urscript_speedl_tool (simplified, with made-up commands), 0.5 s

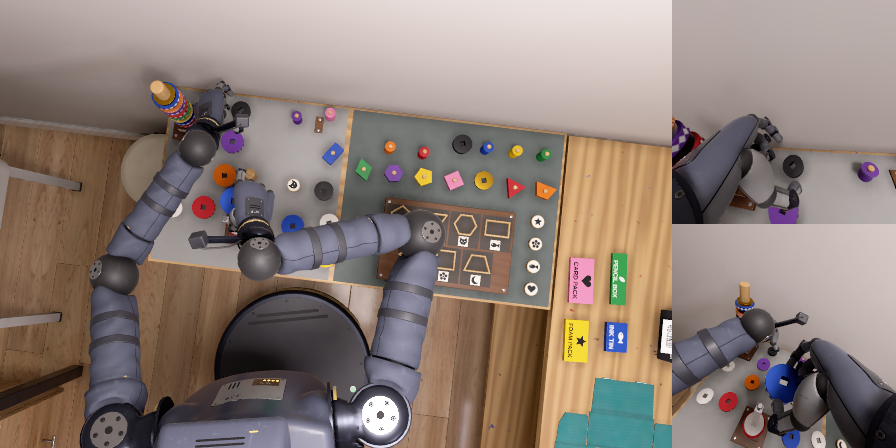R -200 1172 127, -37 93 5, 13 -1 99, 33, tips 16 14 110, 15 79 112, 6 45 63, -10 43 56, -22 42 51. L -228 1349 361, 35 93 12, 34 -1 -94, 42, tips 15 -8 118, 15 -86 119, 6 -44 74, -10 -40 66, -21 -39 59. Base. Camera 1458, 0 100 7, 100 0 0

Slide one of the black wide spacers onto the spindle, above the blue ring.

right: speedl(in_tool([0.025, -0.062, 0.024, 0.00, 0.00, 0.00]), a=5)
right: rq_move(208)
right: set_thumb([0.000, 0.000, 0.000])
right: set_index([0.000, 0.000, 0.000])
right: set_middle([0.000, 0.000, 0.000])
right: set_ring([0.000, 0.000, 0.000])
right: set_little([0.000, 0.000, 0.000])
left: speedl(in_tool([-0.046, -0.042, 0.140, 0.06, -0.01, -0.14]), a=5)
left: rq_move(142)
left: set_thumb([0.000, 0.000, 0.000])
left: set_index([0.000, 0.000, 0.000])
left: set_middle([0.000, 0.000, 0.000])
left: set_ring([0.000, 0.000, 0.000])
left: set_little([0.000, 0.000, 0.000])
set_base([0.000, 0.000, 0.000])
